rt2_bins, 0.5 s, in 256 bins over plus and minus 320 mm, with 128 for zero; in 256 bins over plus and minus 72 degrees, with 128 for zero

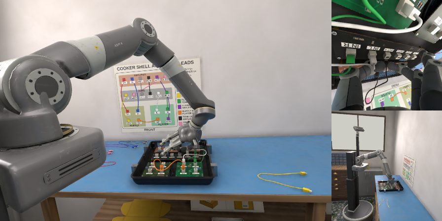R 666 -21 47, 14 56 -81, -69 65 33, 4, tips 0 -16 158, 30 95 177, 0 12 160, -30 94 177. Base. Camera -128 -424 437, 85 50 -19, 49 -87 -8

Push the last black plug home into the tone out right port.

0 127 125 129 124 147 153 255 128 128 128 128 128 128 128 129 128 128 128 128 128 128 128
